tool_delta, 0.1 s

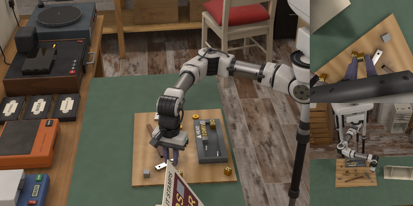R -2 1071 1272, 0 100 0, -92 0 39, 20. Base. Camera 1150, -3 55 84, 100 5 0

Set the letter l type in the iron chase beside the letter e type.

R455490495500500550480 B500500500
